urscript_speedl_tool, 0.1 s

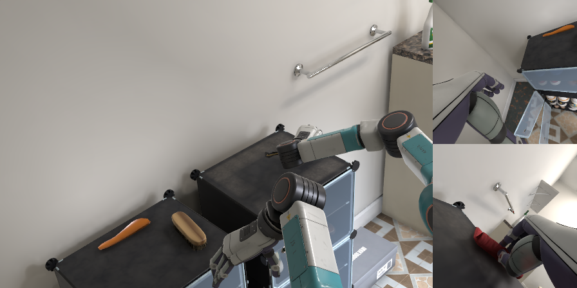R 201 1032 1564, 31 80 51, 31 -59 75, 0, tips 16 45 118, 22 58 122, 4 55 122, -13 52 119, -28 54 107. L -26 809 797, 0 100 0, 100 0 -6, 93, tips 15 10 122, 21 -103 119, 4 -105 123, -13 -106 119, -28 -102 98. Camera 1057, -6 54 84, 99 10 0

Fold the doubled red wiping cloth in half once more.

speedl(in_tool([0.001, 0.009, 0.005, 0.00, 0.00, 0.00]), a=5) # right
rq_move(254) # right
set_thumb([0.000, 0.000, 0.000]) # right
set_index([0.000, 0.000, 0.000]) # right
set_middle([0.000, 0.000, 0.000]) # right
set_ring([0.000, 0.000, 0.000]) # right
set_little([0.000, 0.000, 0.000]) # right
speedl(in_tool([0.000, 0.000, 0.000, 0.00, 0.00, 0.00]), a=5) # left
rq_move(0) # left
set_thumb([0.000, 0.000, 0.000]) # left
set_index([0.000, 0.000, 0.000]) # left
set_middle([0.000, 0.000, 0.000]) # left
set_ring([0.000, 0.000, 0.000]) # left
set_little([0.000, 0.000, 0.000]) # left
